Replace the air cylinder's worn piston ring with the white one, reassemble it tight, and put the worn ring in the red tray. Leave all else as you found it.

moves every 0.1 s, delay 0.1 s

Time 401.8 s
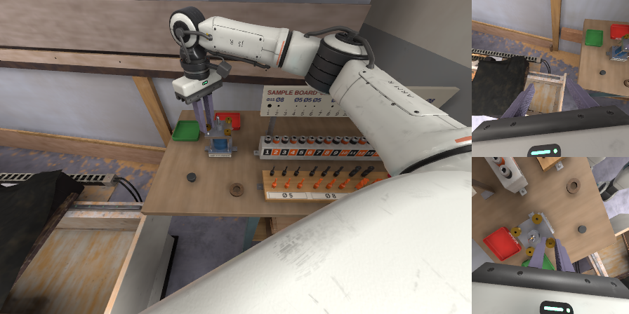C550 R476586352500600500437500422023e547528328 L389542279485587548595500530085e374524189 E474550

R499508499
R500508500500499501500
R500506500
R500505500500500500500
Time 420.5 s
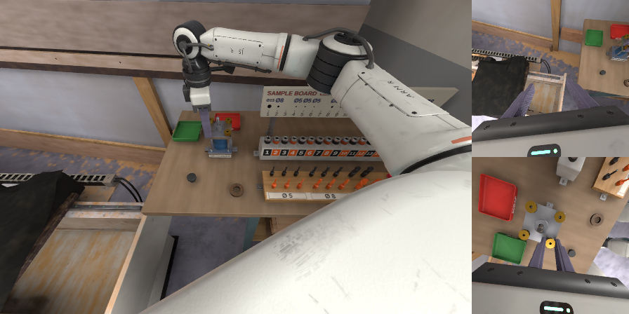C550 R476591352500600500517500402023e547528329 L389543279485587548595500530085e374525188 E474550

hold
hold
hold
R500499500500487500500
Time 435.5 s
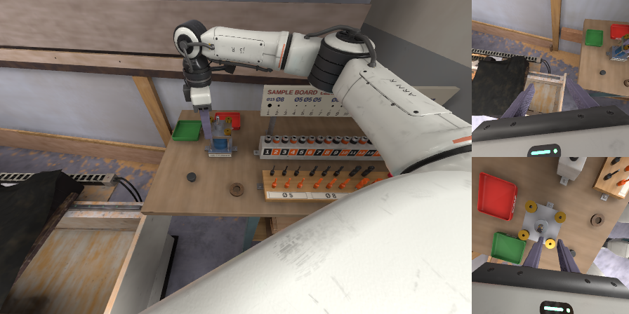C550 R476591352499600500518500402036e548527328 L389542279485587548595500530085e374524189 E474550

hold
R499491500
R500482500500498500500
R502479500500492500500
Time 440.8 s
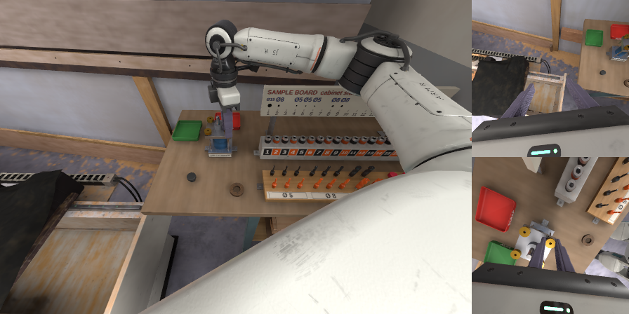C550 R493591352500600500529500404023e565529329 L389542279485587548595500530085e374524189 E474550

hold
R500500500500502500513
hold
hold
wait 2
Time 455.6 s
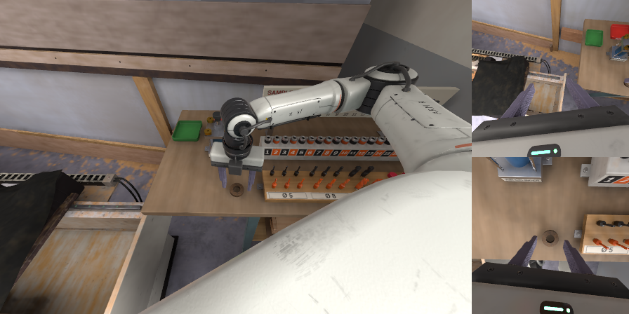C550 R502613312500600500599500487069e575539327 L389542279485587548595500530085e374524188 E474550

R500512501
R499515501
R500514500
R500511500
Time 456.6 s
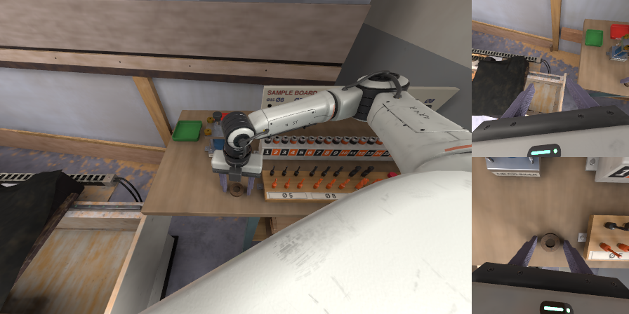C550 R502621312500600500599500487069e575543327 L389543279485587548595500530085e374524188 E474550

hold
R500500500500500500460
R500500500500500500490
R500500500500500500490
R500500500500500500490
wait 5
R500493501
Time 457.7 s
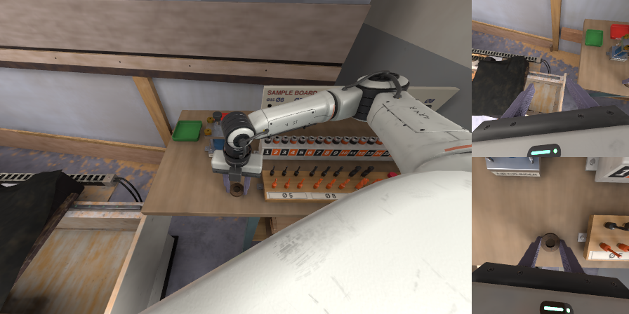C550 R502621312500600500599500487047e575543327 L389542279485587548595500530085e374524188 E474550

R500485501
R500473500
R500462499
R500456500
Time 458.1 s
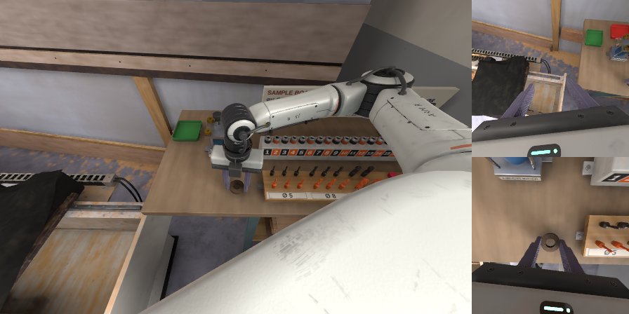C550 R502612312500600500599500487047e575538327 L389542279485587548595500530085e374524188 E474550

R500455500
R500455500
R499456500
R499457500
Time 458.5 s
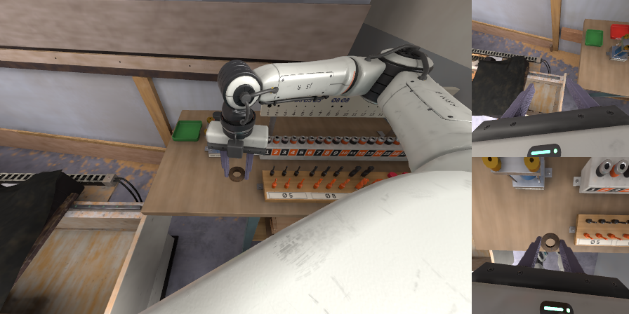C550 R502592312500600500599500487047e575529327 L389543279485587548595500530085e374524188 E474550

R500460502
R499470510
R497481520502499499500e496487499
R495490537504499499500
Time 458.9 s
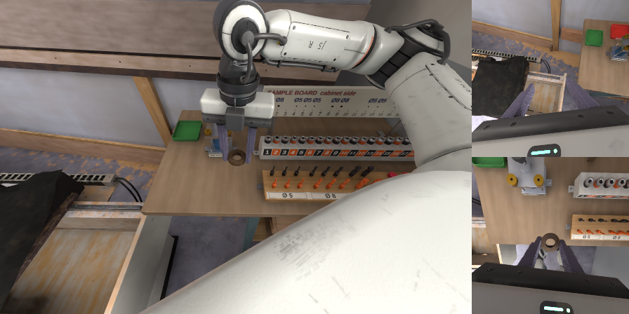C550 R501577316500600500599500487047e574523327 L389542279485587548595500530085e374524189 E474550

R493495553505499500500
R493498561506498500500
R493498563508497499500
R492497564508498499500
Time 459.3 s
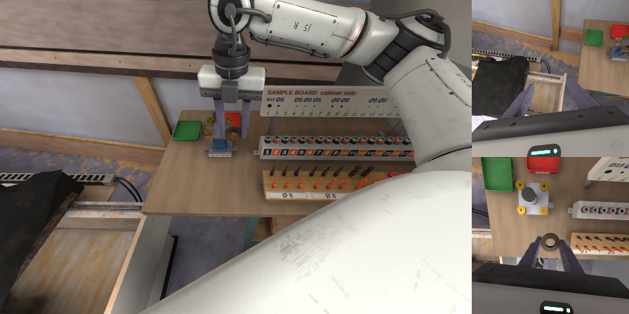C550 R498574338501600507600500490047e570522327 L389542279485587548595500530085e374524188 E474550

R492497564508498500500
R492497564508498500500
R492497564508497500500
R491497565508497500500
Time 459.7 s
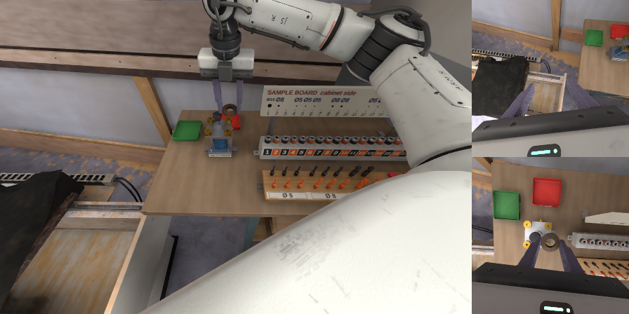C550 R494573365502599517600500493047e561521328 L389542279485587548595500530085e374524188 E474550

R492497564508498500500
R492497560508498500500
R493497555508498500500
R495503543506498500500
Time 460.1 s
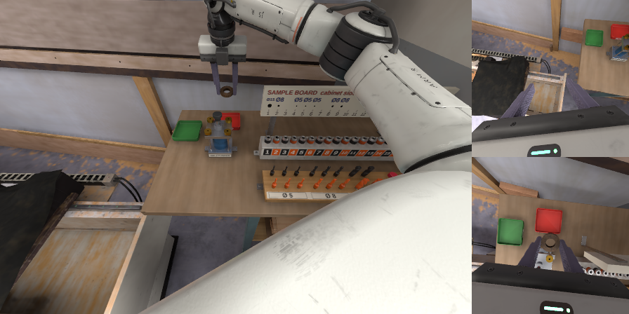C550 R491571392501597526600500497047e545521327 L389542279485587548595500530085e374524189 E474550

R496511530505499500500
R497525517
R499538506
R500545501
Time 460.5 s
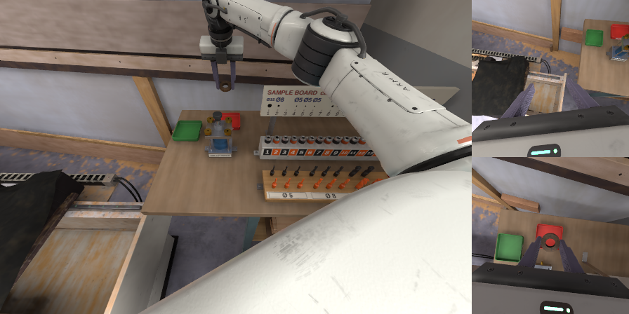C550 R489579403501595530600500498047e539526327 L389542279485587548595500530085e374524189 E474550

R500546500
R500545500
R499542500
R500532500
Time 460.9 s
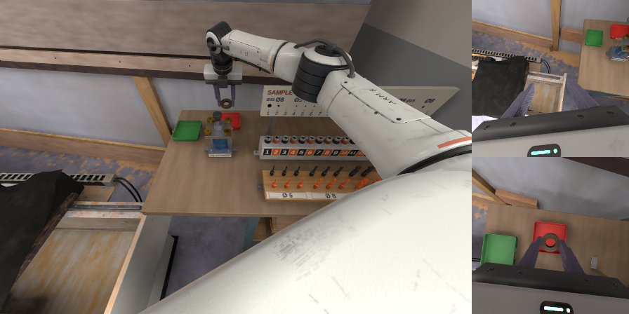C550 R489599403501595531600500498047e541535328 L389542279485587548595500530085e374524189 E474550

R500521500
R500510500
hold
hold
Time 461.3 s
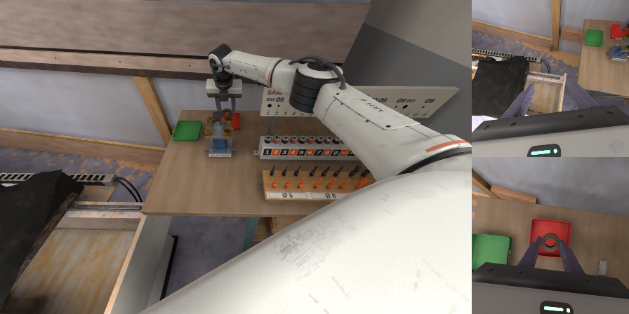C550 R489607403500595531600500498047e541538327 L389542279485587548595500530085e374524189 E474550

R500500499
hold
R500500500
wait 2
R499504500
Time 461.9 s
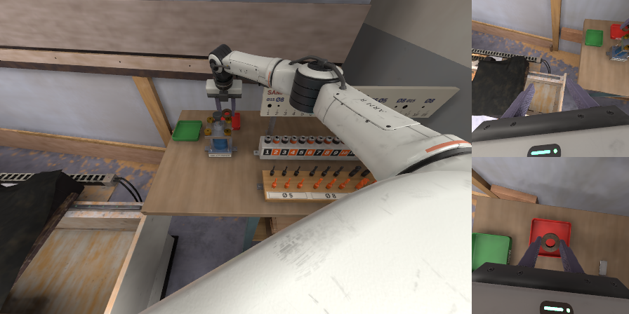C550 R489607403500595531600500498047e541538327 L389542279485587548595500530085e374524189 E474550

R499509500500499500500
R499517501
R498522501
R498521501
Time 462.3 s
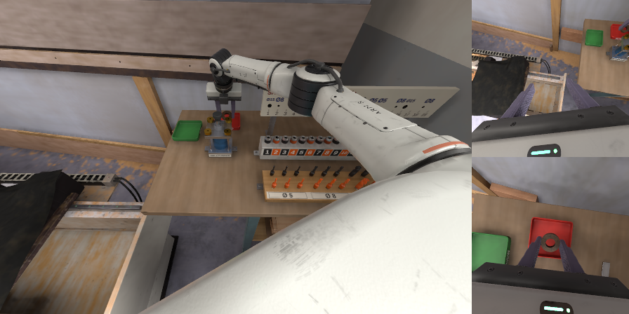C550 R489612403500595531600500499047e539541327 L389542279485587548595500530085e374524189 E474550

R499518501
R500513500
R500509500
hold
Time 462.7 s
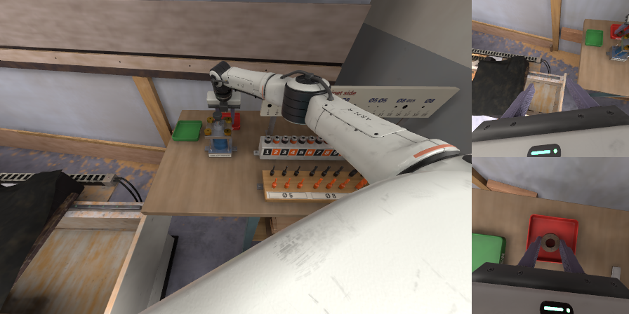C550 R488618403500595531600500499047e537544326 L389542279485587548595500530085e374524189 E474550

hold
R501505499
hold
R501505499500500499514
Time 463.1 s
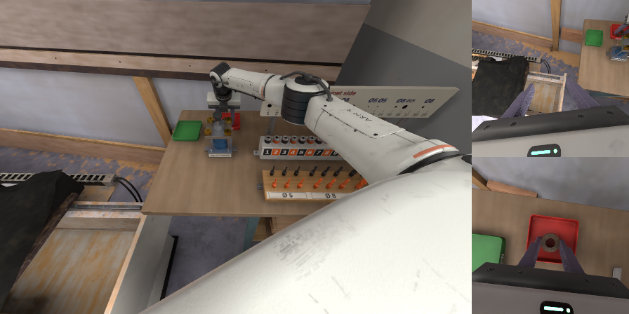C550 R488619403500595531600501499047e537544326 L389542279485587548595500530085e374524189 E474550

hold
hold
R501504499499500500500
hold
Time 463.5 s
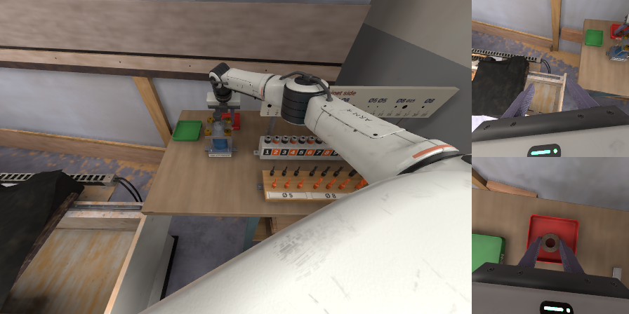C550 R488619403500595532600500499047e537544326 L389542279485587548595500530085e374524189 E474550

hold
hold
hold
hold
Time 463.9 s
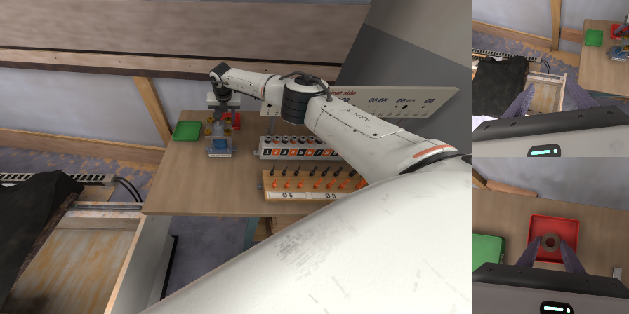C550 R488619403500595531600500499061e537544326 L389542279485587548595500530085e374524189 E474550

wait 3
R501497500
R501489500
R501475500
R501465499500500500539
